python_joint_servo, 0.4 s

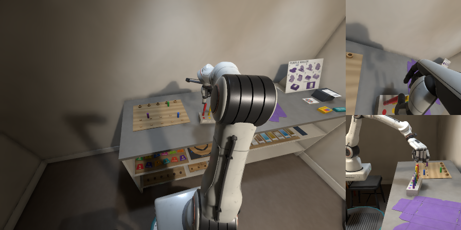R joints 19 16 98 -42 39 31, 665 -269 978, -3 -9 -100, 76 -65 4, 21, tips 24 36 155, 24 96 156, 9 61 105, -14 58 94, -31 57 83. Torso joints 448. Base. Camera 21 136 1520, 70 -17 -69, -24 -97 0
arm.servo_j([0.339, 0.283, 1.708, -0.727, 0.688, 0.544])
arm.gripper.move(0.021)
arm.move_thumb(0.024, 0.036, 0.155)
arm.move_index(0.024, 0.096, 0.156)
arm.move_middle(0.009, 0.061, 0.105)
arm.move_ring(-0.014, 0.058, 0.094)
arm.move_little(-0.031, 0.057, 0.083)
torso.move(0.448)
base.move(0.000, 0.000, 0.000)

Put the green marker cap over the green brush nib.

arm.servo_j([0.164, 0.445, 1.542, -0.887, 0.847, 0.762])
arm.move_thumb(0.024, 0.036, 0.154)
arm.move_ring(-0.014, 0.058, 0.093)
arm.move_little(-0.030, 0.056, 0.083)
